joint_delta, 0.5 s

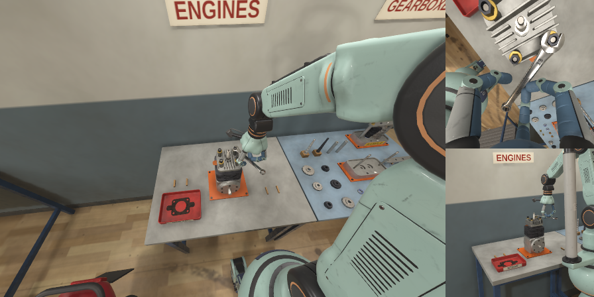R joints -6 5 119 3 50 62, 376 48 258, -1 5 -100, 52 -85 -5, 24, tips 0 -23 139, 6 17 136, -7 17 136. Torso joints 296. Base. Head -8 50. Camera 49 196 744, 64 -9 -77, -14 -99 0

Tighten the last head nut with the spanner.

R489496507505498524485t500500500i496486495m504486495 B500500500
